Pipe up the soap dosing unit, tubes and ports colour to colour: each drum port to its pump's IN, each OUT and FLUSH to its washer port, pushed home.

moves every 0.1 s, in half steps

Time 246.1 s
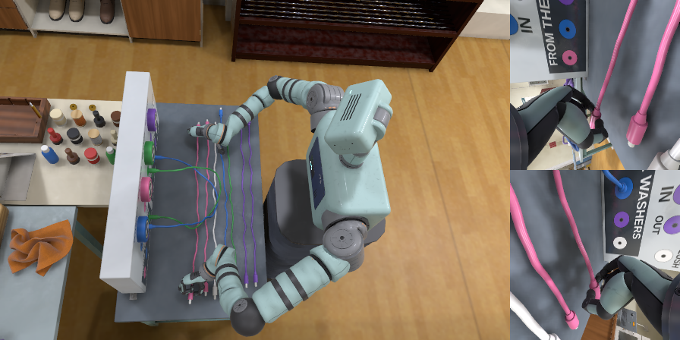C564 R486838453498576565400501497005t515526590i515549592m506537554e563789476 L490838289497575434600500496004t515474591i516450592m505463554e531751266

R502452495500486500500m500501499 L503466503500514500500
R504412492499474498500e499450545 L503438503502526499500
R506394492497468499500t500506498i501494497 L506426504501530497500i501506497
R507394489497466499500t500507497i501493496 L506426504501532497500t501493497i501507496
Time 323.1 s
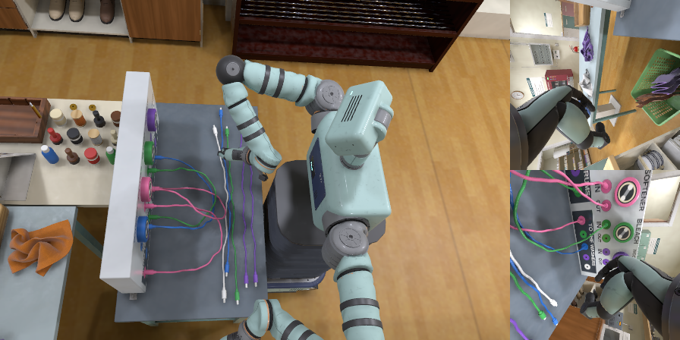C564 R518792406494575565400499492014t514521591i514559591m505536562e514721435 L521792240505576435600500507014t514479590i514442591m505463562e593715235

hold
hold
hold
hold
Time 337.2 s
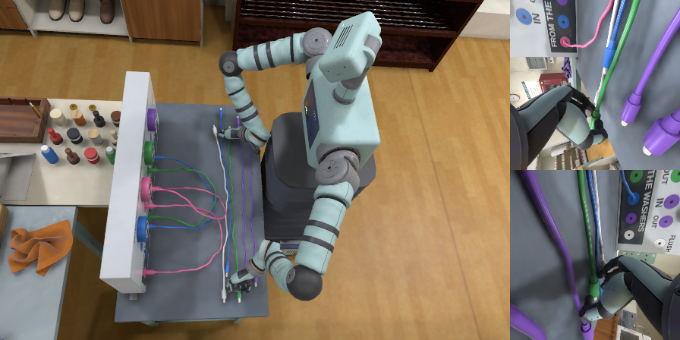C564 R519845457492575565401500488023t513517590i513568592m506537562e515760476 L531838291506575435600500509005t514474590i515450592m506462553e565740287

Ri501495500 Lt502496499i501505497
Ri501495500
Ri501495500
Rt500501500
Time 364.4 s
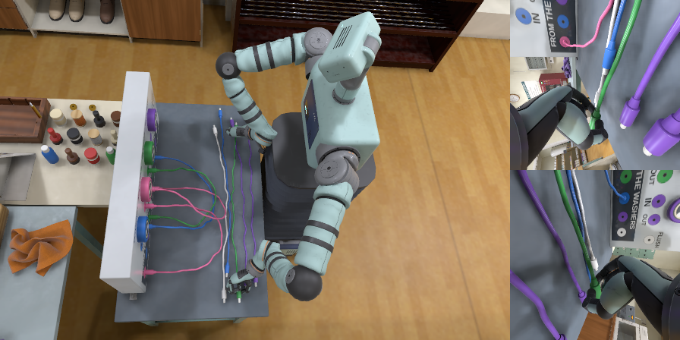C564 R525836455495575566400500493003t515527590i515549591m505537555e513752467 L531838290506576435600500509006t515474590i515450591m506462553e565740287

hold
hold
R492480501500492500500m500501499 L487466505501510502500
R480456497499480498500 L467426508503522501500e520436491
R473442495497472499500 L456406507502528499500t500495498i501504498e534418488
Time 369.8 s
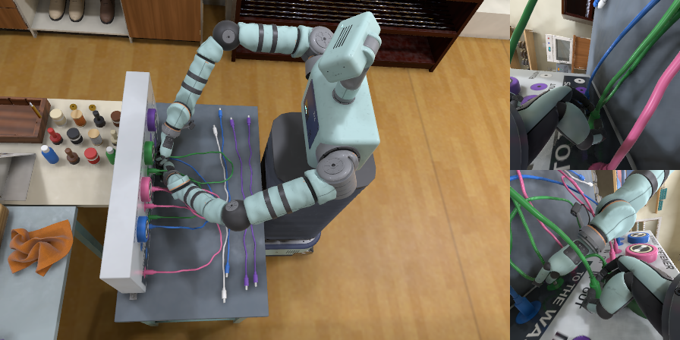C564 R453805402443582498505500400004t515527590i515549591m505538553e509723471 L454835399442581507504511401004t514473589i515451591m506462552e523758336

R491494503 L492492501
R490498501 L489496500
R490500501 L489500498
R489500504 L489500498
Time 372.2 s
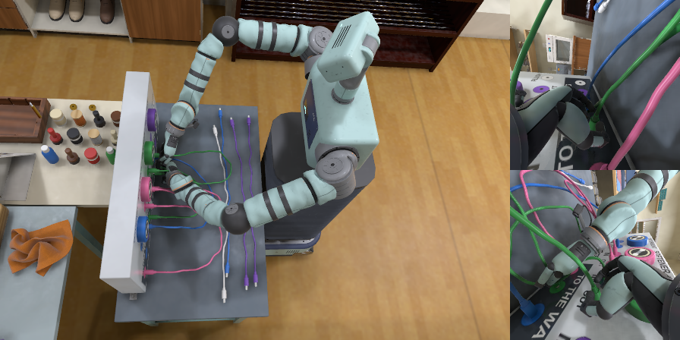C564 R456805403443582498504500400010t515523590i515555591m505536562e510721474 L456834399442582506505511401012t514477590i514442592m505463563e524756332

Ri501495500 Lt500496500i500505500
Ri500495500 Li500505500
Rt500501500i500495500 Li500505500
Rt499502500i500495500 Lt500499500i501505500
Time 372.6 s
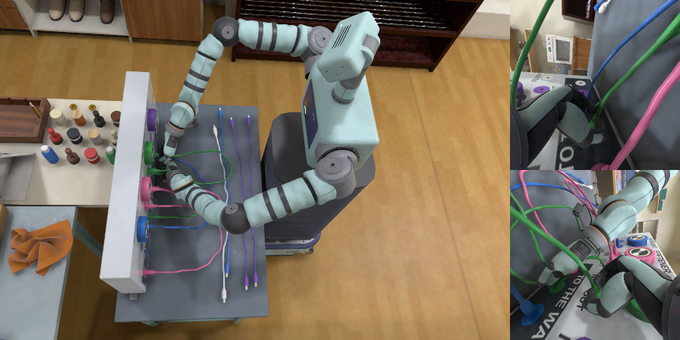C564 R456805403443582498504500400002t515527590i515548592m505536562e510721474 L456834399442582506505511401005t514473591i515448592m505463563e524756332

Rt500502500i501495500 Lt500498500i501505500
Rt500499500i500499500 Lt500498500i501505500
Rt501504498i501496497m500500499 Lt500497500i500505500
Rt501508496i502492495m500500497 Lt500497500i500501500
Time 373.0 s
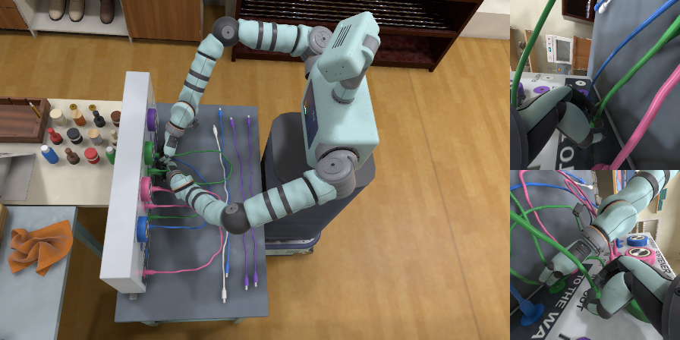C564 R456805403443582498504500400001t515528590i516546592m505536562e510721474 L456834399442582506505511401001t514472591i516453593m505463563e524756332

R503496501t501510496i502490495 Lt500499499i500503498m501500500
R504494501i501491495m500500497 L500494500t501495497i501507496m501500498
R500494500m500500497 L496494501t501492495i502510494m500500497
R494496500t501510496i502491495 L494498500t501490495i502511494
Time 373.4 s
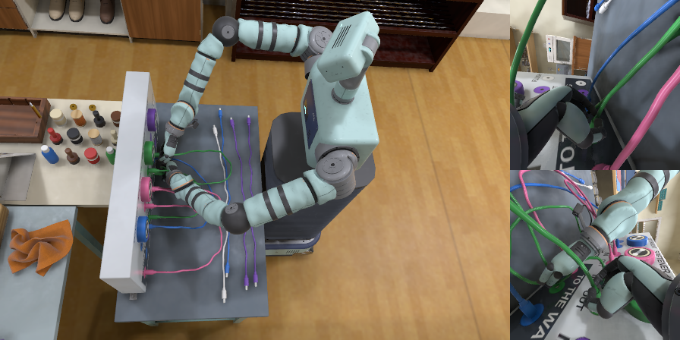C564 R456805403443582498504500400000t515529590i516545592m505536559e510721474 L456834399443582506504511401001t515472591i515453592m506463562e524756333

R488498502t501508497i502492496m500500497 L487498498m500500497
R482498502t501509496i502491495 L480498499
R479500501m500500497 L478498497m500500497
R477502500 L475500496
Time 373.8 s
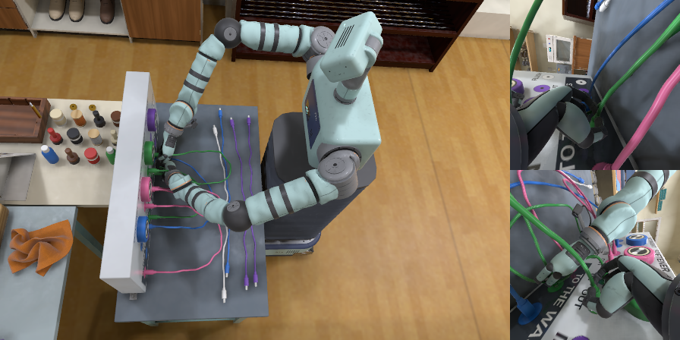C564 R455804402443582497505500400000t516529590i517545592m505536555e510722472 L455833399443582507504511401000t516471590i518454592m505463558e523757335

R473504501500500500500m500501498 L473502495
R470504504 L471502496m500500498
R470502506 L471502497498498501500
R471500508 L474502499
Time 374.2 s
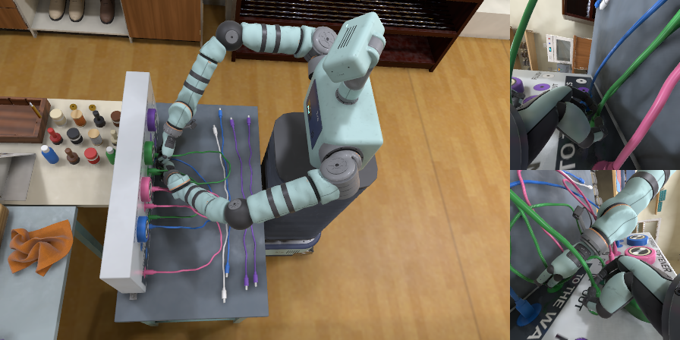C564 R454805402443582497505500400000t516529589i516545591m505537553e510723471 L454834399442581507504511401000t517471590i518454592m505463556e523758336

R470498506 Lm500500498
hold
L476500494
Lm500499499
hold
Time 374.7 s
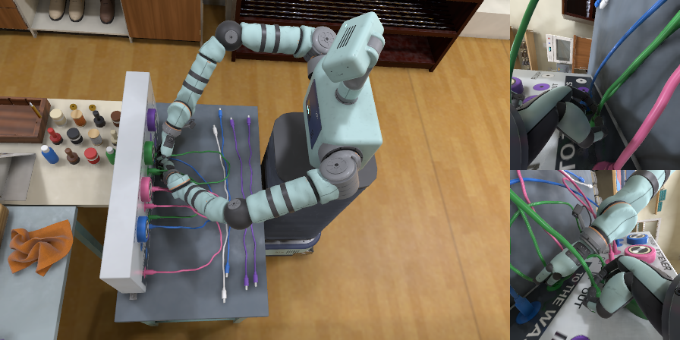C564 R454805402443582497505500400000t516529589i516545591m505537553e509723471 L454834399442581507504511401000t517471590i518454591m505463554e523758336

L477500495
hold
R487498505t499507498i501493496 L486500497t499493497i499508496
R501498504t499500500i500502499m500499504 L501498497t498499499i498500498m500501504
R505498502t499493502i499510500m500501506 L506498498t497506501i497491500m500500505
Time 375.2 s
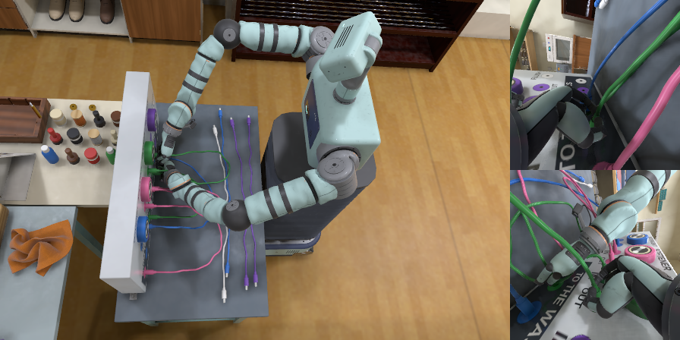C564 R454805402442582497505500400000t515530589i516546592m505537554e509722472 L454834399442581506505511401000t516471590i517453592m505463554e523757335

R505496502t499491503i499512500m500499506 L504496499t498509502i498489500m500502507
Rt499491502i498512501m500500505 L506492500t499510503i498488501m500500506
R511490500t499496500i499505500m500499504 L509490501t500505500i498491500
R515486501 L515486501t500501499i499497500
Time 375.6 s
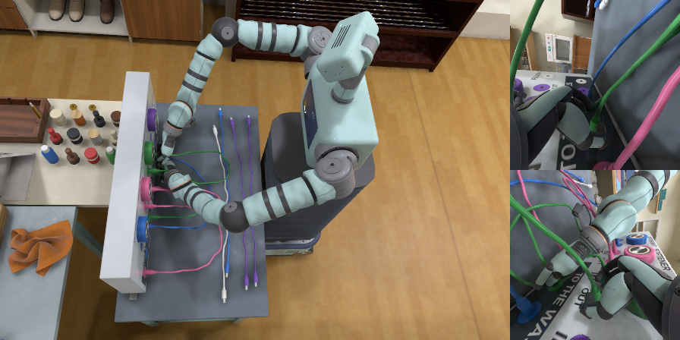C564 R454804402443582497505500400015t514520591i514559592m505537561e509721473 L454833399442581506505511401015t514480591i514441591m505463561e523756333

R522480503i500499500 L519480500i500501500m500500501
R531476508500506500500 L529462485
R540472517501516502500 L542440464
R548472521501520502500 L551426448
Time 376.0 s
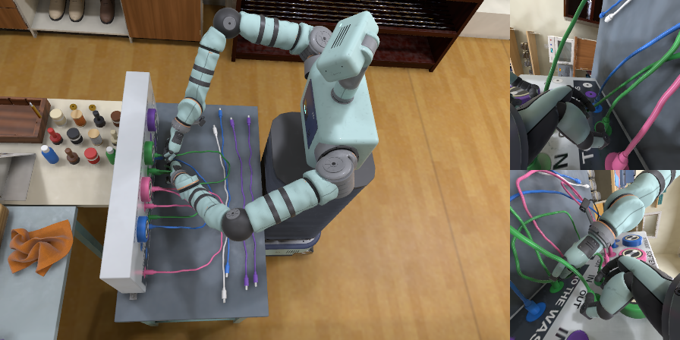C564 R462799405442581502497500400014t514520591i514558592m505536562e510715477 L462824394442581505505510401014t514480590i514442591m505463562e524747325

R550472522501522502500 L554420442
R549476525503522501500e509464507 L552422443
R546480526503522501500e509466501 L550424444
R542486529500522500500 L552422443
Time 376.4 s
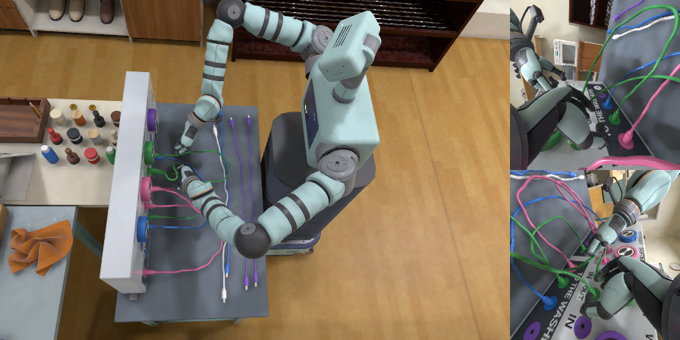C564 R472795411442581512480501402014t514520591i514558592m505536562e512708481 L474807381442581506505510401015t514480590i514442591m505463563e532731310

R540492534500522500500 L552424443
R537494538503524501500 L549432440499496498500
R536502542503524501500 L547448434499490498500
R533506545503522501500 L542468428499482498500
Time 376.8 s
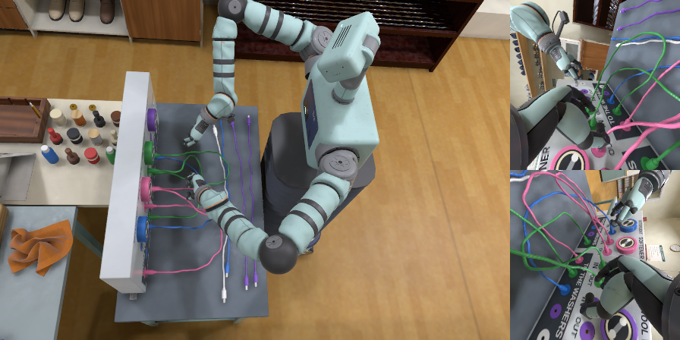C564 R480795420445580523463501407014t514520591i514558592m505536562e513707485 L484794367442581502511510401014t514480590i514442591m505463562e545717299

R531510546503522501500 L536490423497472499500e558478466
R530514547501522502500 L531504421496466499500e550488474
R528514549501522502500 L531512421496464499500e550494474
R528514549503524501500 L531514421496464499500e551502475
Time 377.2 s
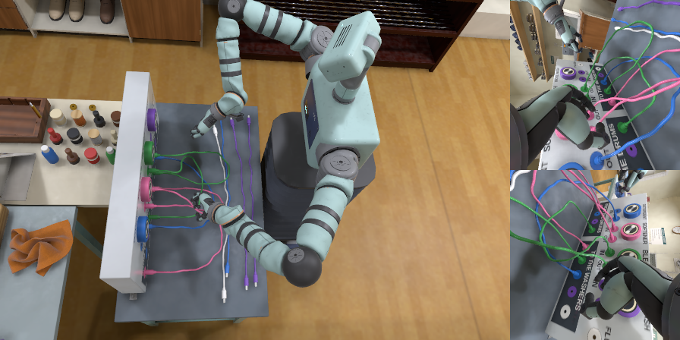C564 R486798431449579533448501415014t514520591i514558592m505536562e513710489 L491796348444581486535508407014t514480590i514442591m505463562e558714292

R528514549503524501500 L531514421496464499500
R528512549501522502500e500516511 L531514421496464499500
R528512549501522502500e501514510 L529512420496464499500
R528514547503522501500e499522509 L529512420496464499500
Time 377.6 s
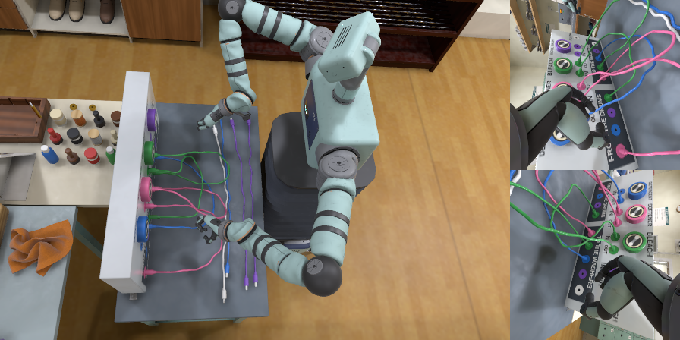C564 R492801440453579541436501424014t514520591i514558592m505536562e513714492 L497799332449581471557506418014t514480590i514442591m505463562e570715287

R527518546503522501500e497524510 L529512422496464499500
R525522540501524502500e495530504 L529512422496464499500
R523528534501524502500e494534494 L529514422494464500500
R521534529503522501500e494544494 L529514422494464500500
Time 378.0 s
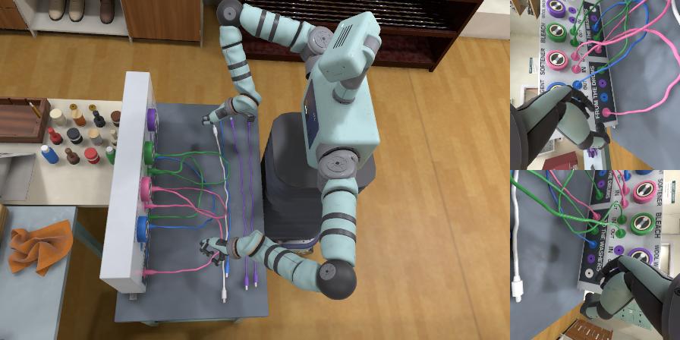C564 R498807450461578550422501438014t514520591i514558592m505536562e512720493 L504803311461580454579503439014t514480590i514442591m505463562e578715285

R517538524503522501500e494548489 L529514422496464499500
R515542518501522502500 L528522430496464499500
R511546513501522502500 L528532441496464499500
R510550509501520502500 L527546456496464499500
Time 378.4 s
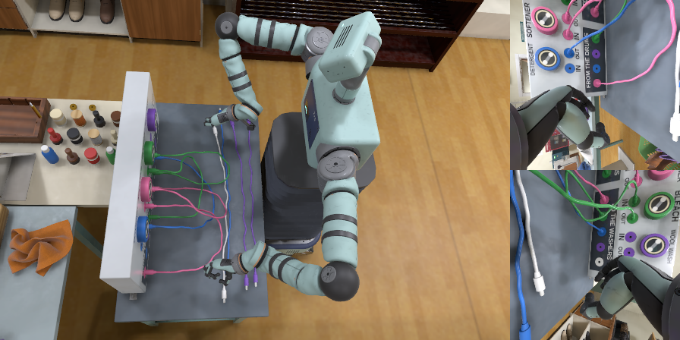C564 R501818453470577557412501452014t514520591i514558592m505536562e511732490 L510810295476579443593501463014t514480590i514442591m505463562e580716284

R509550507501520502500 L526558472496464499500
R508548506503520501500e501550474 L526568484496464499500
R508548506501520502500e502546476 L525574493496464499500
R509550507501520502500 L524576496496466499500e436568517
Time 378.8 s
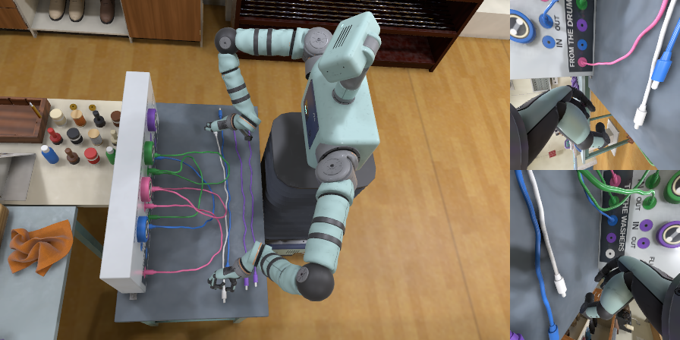C564 R503830455478576561406500466014t514520591i514558592m505536562e511743486 L516826291493577436599500490014t514480590i514442591m505463562e569727285

R509550507501520502500 L525576498496468499500e444572520
R506534504500514500500 L519554500496476499500
R505512502 L510522503
hold
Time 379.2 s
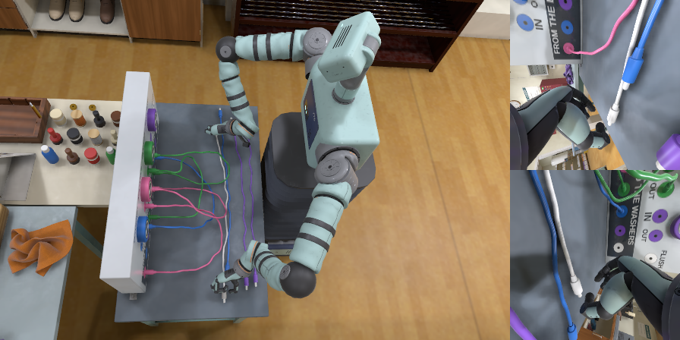C564 R504836455483575564403500474014t514520591i514558592m505536562e512751483 L519836290502575434600500504014t514480590i514442591m505463562e561738288

L503496503500500500500
hold
R501510502 L501508502500502500500
R501530502 L501528502500504500500
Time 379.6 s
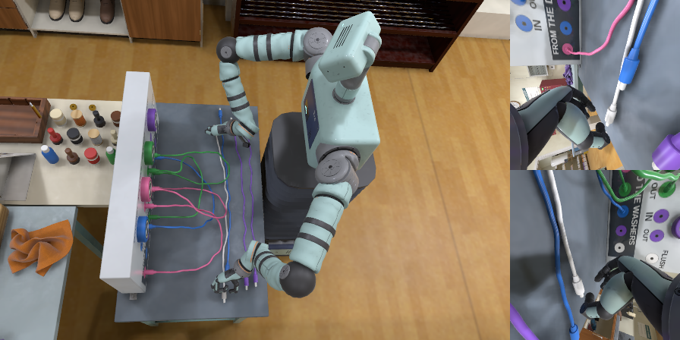C564 R503838455483575563403500474014t514520591i514558592m505536562e513752483 L519838291502575434600500503014t514480590i514442591m505463562e561739289

R503540503 L503538501500504500500
R503536501 L503536501
R503524501 L503522501
L501506502
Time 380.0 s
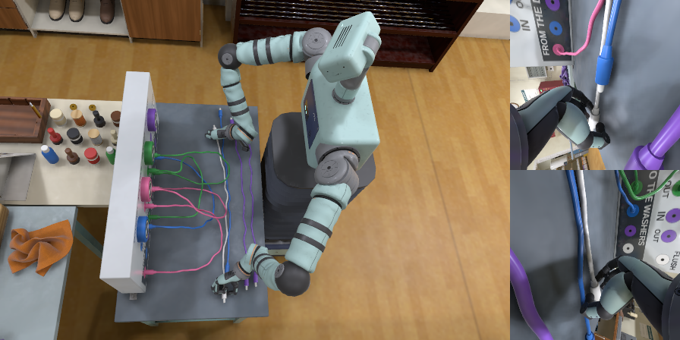C564 R504845455483575564403500474014t513520591i514558592m505536562e515758482 L520845290501575434600500502014t514480590i514442591m505463562e559745290

hold
Rt501500500
Rt501500500i500499500
R501500502t501504500i500495500 Lt501496500i501505500
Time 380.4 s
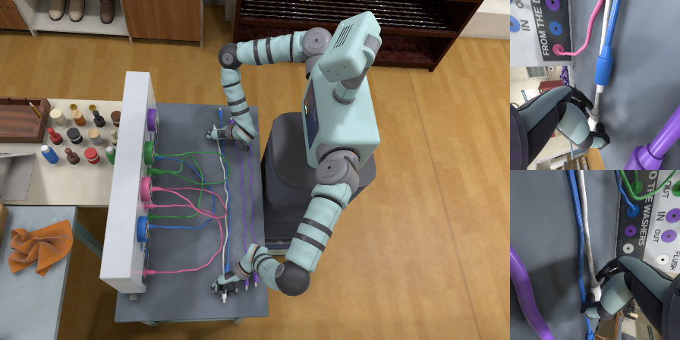C564 R504845455483575563403500474014t513521590i514558592m505536562e515758482 L520845290501576435600500502014t514479590i514442591m505463562e559745290

R501502502t501505500 L501498504
Ri500495500 Lt501496500
Ri501495500 Li500505500
Ri501495500 Lt500498500
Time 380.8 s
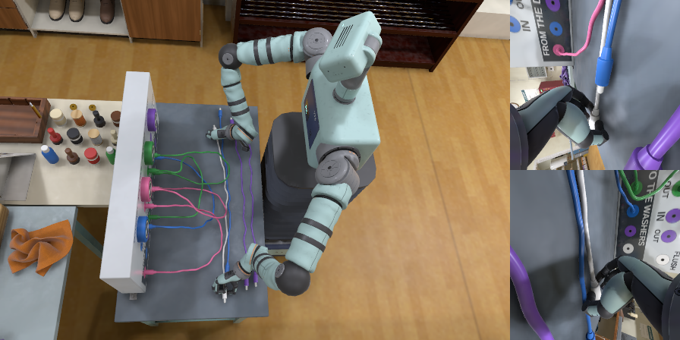C564 R504845455483575563403500474008t513524591i515552592m505536562e515758482 L520845291501576435600500502007t514475590i515448591m505463562e559745290

Rt502503500i501495500 Lt500498500i500504500
R503502503i501495500 Lt500497500
Rt501501499i500498499 Lt500499499i500502499
Rt502506497i501494497m500500498 Lt501495498i501506497m500500498
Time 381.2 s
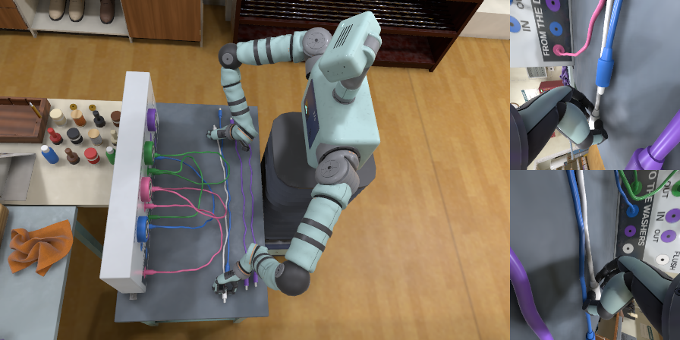C564 R504845455483576563403500474006t513525591i515550591m505536562e515758482 L519845291501576435600500502006t514474590i515449591m505463562e559745290

Rt502511495i502490495m500500497 Lt501491496i502510495m500500497
R503498501t502512495i502489495 L503492503t501491496i502510495
R503490501m500500497 L501484504t502490496i502510496m500500497e497488499
R502474499t503511495m500500497 L501472504t501492497i501509497e501478496
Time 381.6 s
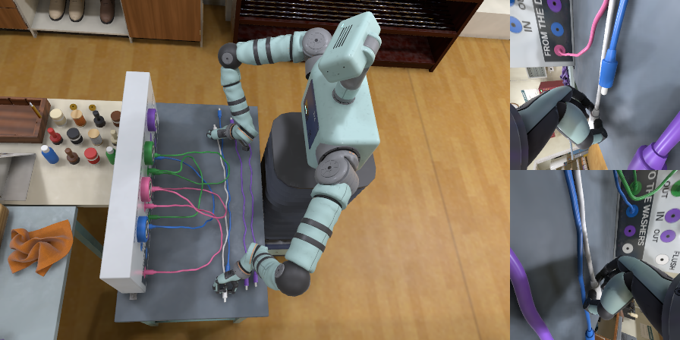C564 R504844455483576563403500474004t513527590i515549591m506536559e514757482 L519844291501576435600500501004t514473590i516450591m505463559e559744290

R501460497t502508497i501492496 L502460506t501495498i501505498m500500497e506472494
R502466499t502504499i501495498m500500497 L502466506t501497499i501504498
R503484501 L501482504m500500497
Rt501505498m500500497
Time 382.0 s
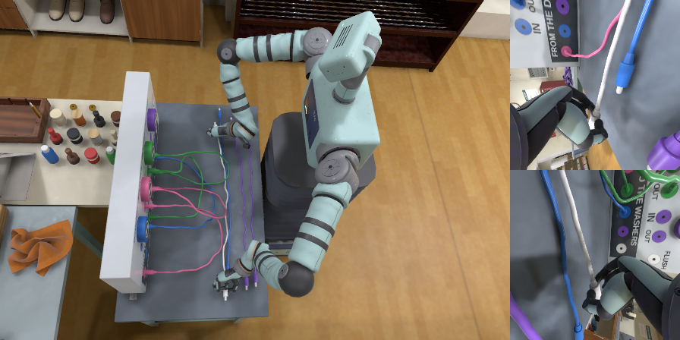C564 R504839455483576563403500474004t514526590i515549592m506536555e513753483 L520839292501576435600500502005t515474590i516450591m505463555e560739289

Lm500500498
hold
Rm500501499 Lm500499498
R503492501500496500500 L499486503500502500500
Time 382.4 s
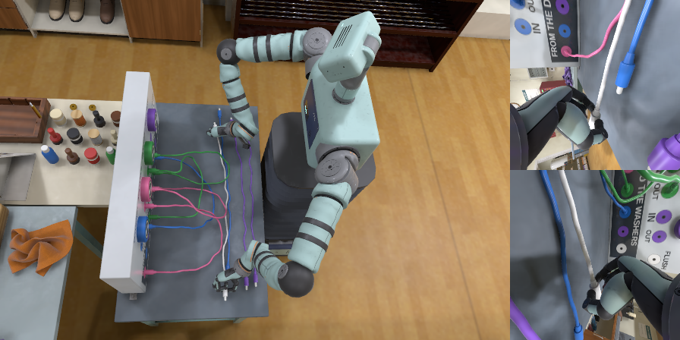C564 R504839455483575563404500474005t514526590i515549592m506537553e513753483 L519838292501576435600500501005t515474590i516450591m505463553e560739289

R500474500500488500500 L489448506500512500500
R497458499498480501500e488458508 L477410508500522500500
R497450499497478499500 L474394509502526499500t500495498i500505498
R497450497499478498500 L472394516502528499500t501494497i501506497
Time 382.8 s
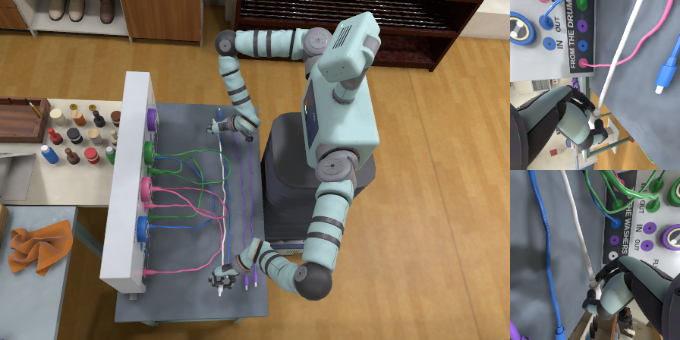C564 R503831454475576560408500462005t514526590i515549592m506537553e511746485 L515823293492576436599499488005t515474590i516450591m505462553e568727286

R495450498499478498500 L472402534502530499500t501492497i501507496
R496452499499478498500 L470416553501530497500t501491497i501508496e528454501
R496452499499476498500 L471436574501528497500t501491496i501509495e501470504
R496452499497476499500 L473454590502528499500t501490496i502510495e479488507
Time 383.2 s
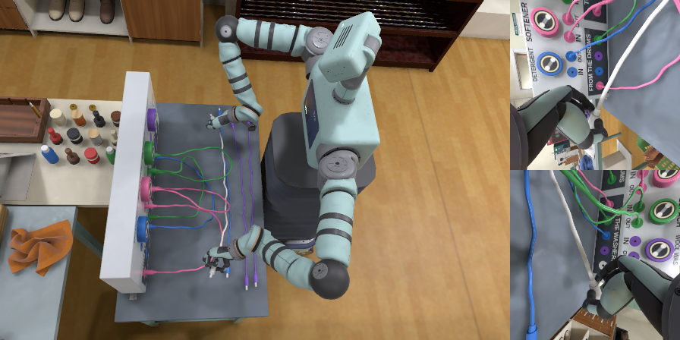C564 R501819453465577553417501444005t514526590i515549592m506537553e511734489 L507804307478577440593498463004t515473590i515451591m505462553e575716286

R494452500497478499500 L471464597502526499500t501492497i502508496
R492452501499478498500 L472468599502526499500t501493497
R492452503499478498500 L472470599502526499500t501494498i501506497
R491452505499478498500 L474470599502526499500t501496499i500504498
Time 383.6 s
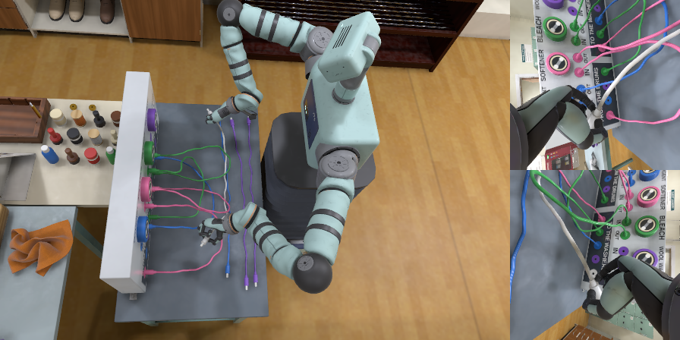C564 R499809452457578546428502430005t514526590i515549592m506537553e512722495 L500797329467578447584498446004t515473590i517451591m505462553e565716288

R488454508497476499500e522452549 L474468601502526499500e435490532
R484454510497476499500 L477468602502526499500
R483456512499478498500e527438533 L481468602502526499500
R481458513499478498500e529436528 L483468602502526499500
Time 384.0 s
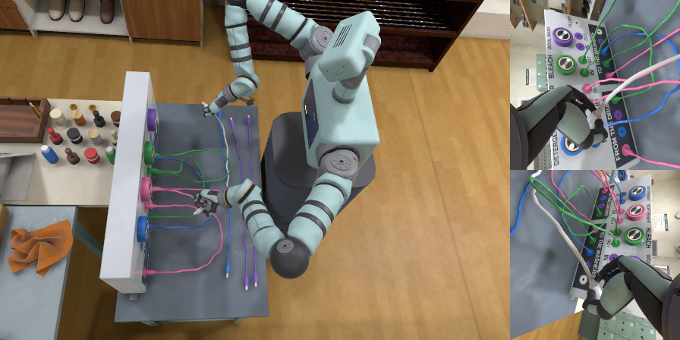C564 R495801454451579538440502420005t514526590i515549592m506537553e518709504 L495792349459579454573498432005t515474590i516450591m505462553e551713296

R481458513497478499500e535446532 L485470601502526499500
R482458515497478499500 L487470600502528499500
R481458518499476498500 L490468601502528499500
R479458518499476498500 L488466602504526499500e452476556
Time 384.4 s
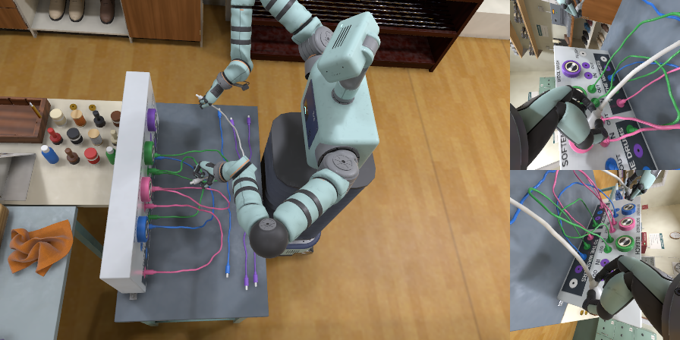C564 R490791457446580527458502409005t514526590i515549592m506537553e526698512 L491785374451580465556498417005t515474590i516450591m505462553e539710307

R481458518499478498500t501506498i501493497 L483468602504526499500e454474561
R479458518497478499500t501507497i501492496 L483470600502526499500e458476562
R478460516497478499500t501509496i502491495 L480470599502526499500t501494497i501506497e464476564
R478460516499478498500t501508497i501493496 L480468599502526499500t501493496i501507496
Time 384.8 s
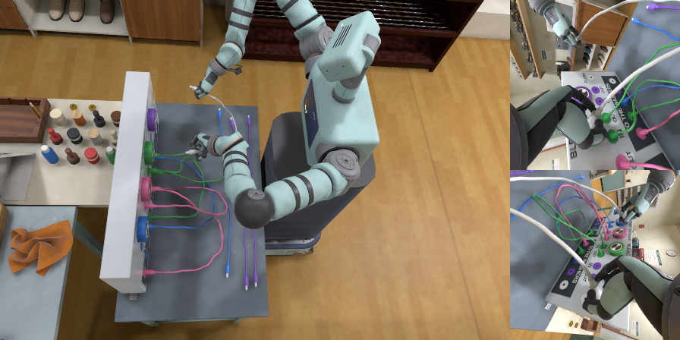C564 R484782461443580516474501403004t514526590i516549592m506537553e536692519 L486778397446580476538498408005t515473590i516450591m505462553e529704321

R478458514499478498500t501509496i501492495 L479468597502526499500t501492496i501508496
R478458514499478498500t502510496i502491495 L479468597504528499500t501491496i501509495
R479458514499476496500t502511495i502490494 L478468597504528499500t501490496i501510495
R480458516499476496500i502489494 L478468597504526499500
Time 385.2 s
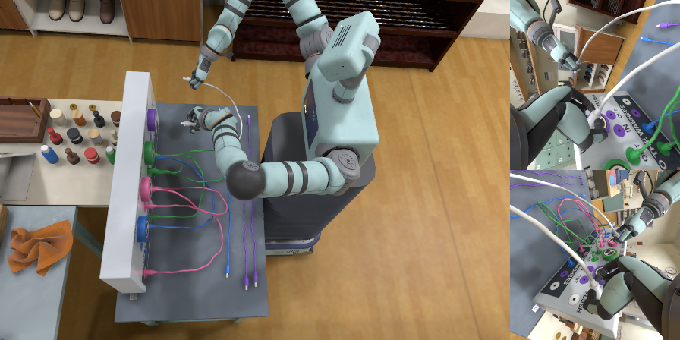C564 R480775463442581506490501400004t514527590i516549591m506537553e543689524 L481773417443581487521499402004t515473590i515451591m505462553e524700337

R478458516497478499500 L479468597502526499500t501489496i502511495e492470584
R479462514497480499500 L481470588502524499500
R490476508500488500500 L489480551503514501500
hold
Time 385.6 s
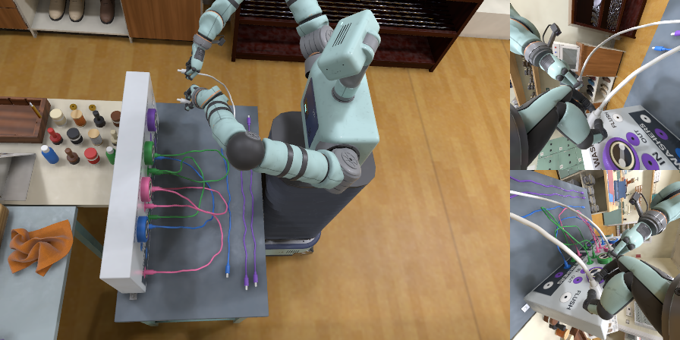C564 R475768467443582497504500400004t514527590i515549591m506537553e546690527 L477768436443582497505500400004t514473590i515451592m505462553e523694353

Rt502509496i502491495 Lt502490496i502509495
Rt501506498i501494497m500501499 Lt501494498i501506497
Rt501504499i500495498 Lt501495498i501505497
hold
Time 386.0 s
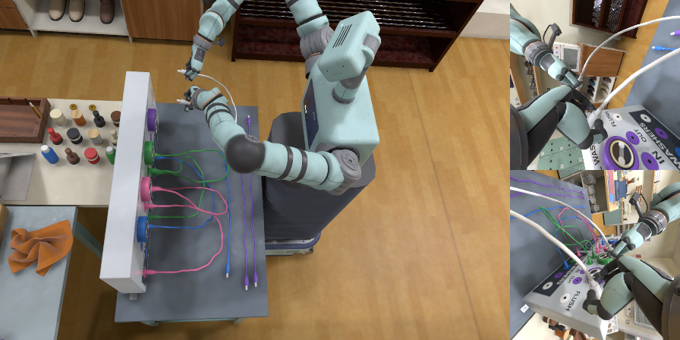C564 R475768466443582498504500400005t514526590i515549592m506538552e546689527 L477768435442582498505500400005t515474590i515451592m505462553e523695352

Rt501505498 L504500499
R504496499i501495497
L502498495
R504496494
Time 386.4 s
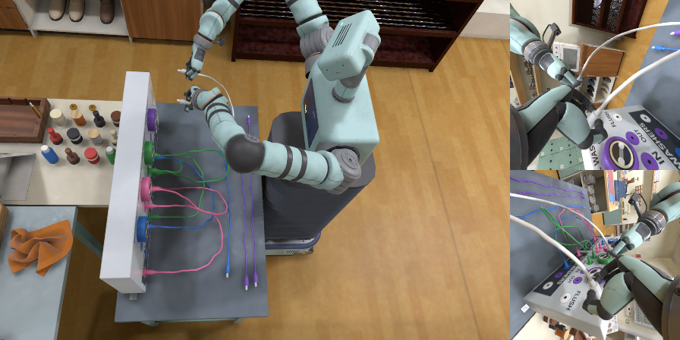C564 R475768466443582498504500400005t514526590i515549592m506538552e546689527 L477768435442582497505500400005t515474590i516451591m505462553e523695352

hold
hold
R502498499 L504500499499500498500
R502508499e496514499 L504510499e495518498
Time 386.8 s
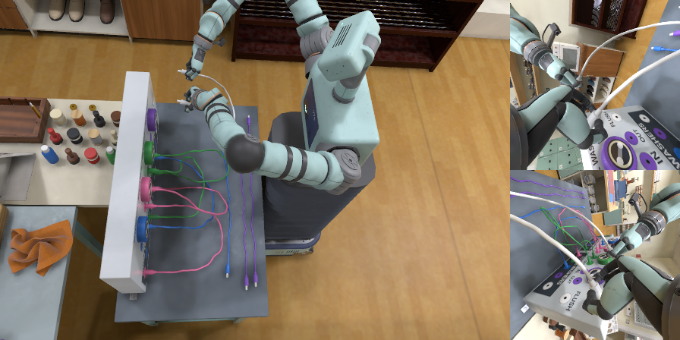C564 R475768466442582498504500400005t514526590i515549592m506538552e546689527 L477768435443582497505500400005t515474590i516451591m505462553e523695352

R501524497499500498500e493528498 L502524499e486546486
R501540497e491540499 L501540497e481566483
R499548496e489546500 L499548496e479574482
R499548498e490546501 L501550497e479574484
